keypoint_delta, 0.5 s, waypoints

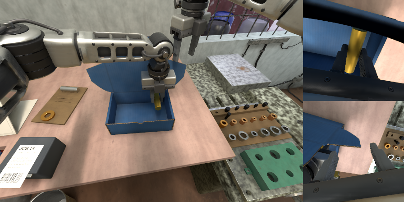R 113 223 413, 0 100 0, 83 0 56, 65. L 22 369 335, 0 100 0, 100 0 9, 24. Base. Head 0 49. Camera 470, 0 75 66, 100 0 0

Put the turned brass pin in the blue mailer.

R499500500 L500574501491501499511501500 B500500500
